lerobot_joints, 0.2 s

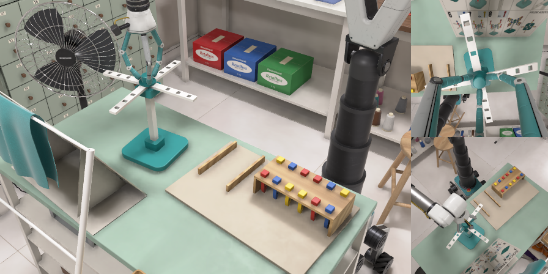R joints 105 50 -109 69 -79 87 -48, 618 -347 275, 0 0 -100, -42 -91 0, 37, tips 0 -25 200, 22 13 199, -22 13 200. Torso joints 516. Base. Camera 1234 598 907, -52 -60 -61, -74 67 -2
{"j1.pos": 104.7, "j2.pos": 50.0, "j3.pos": -108.8, "j4.pos": 68.7, "j5.pos": -78.7, "j6.pos": 86.6, "j7.pos": -48.3, "grip.pos": 21, "thumb_x.pos": 0.0, "thumb_y.pos": -25.4, "thumb_z.pos": 199.6, "index_x.pos": 21.6, "index_y.pos": 12.5, "index_z.pos": 199.3, "middle_x.pos": -21.5, "middle_y.pos": 12.6, "middle_z.pos": 199.6, "t1.pos": 516.3, "forward.pos": 0.0, "left.pos": 0.0, "turn_left.pos": 0.0}

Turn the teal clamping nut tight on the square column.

{"j1.pos": 104.7, "j2.pos": 49.9, "j3.pos": -108.8, "j4.pos": 68.6, "j5.pos": -78.6, "j6.pos": 86.7, "j7.pos": -47.9, "grip.pos": 16, "thumb_x.pos": 0.0, "thumb_y.pos": -20.4, "thumb_z.pos": 199.6, "index_x.pos": 17.7, "index_y.pos": 10.5, "index_z.pos": 199.3, "middle_x.pos": -17.5, "middle_y.pos": 9.6, "middle_z.pos": 199.6, "t1.pos": 516.3, "forward.pos": 0.1, "left.pos": -0.1, "turn_left.pos": 0.0}
